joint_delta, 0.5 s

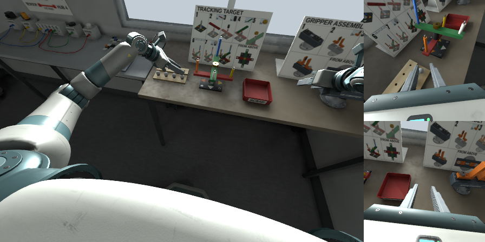R joints 80 68 -83 118 -133 65 62, 685 -402 158, 71 -4 -71, -6 -100 0, 44. L joints 52 41 -45 95 -106 64 -15, 739 174 91, 43 -57 -70, -80 -60 0, 38. Torso joints 656. Base. Camera 123 16 567, 53 13 -84, 23 -97 0

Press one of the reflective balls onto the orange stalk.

L494499502452528487435500 B500500500
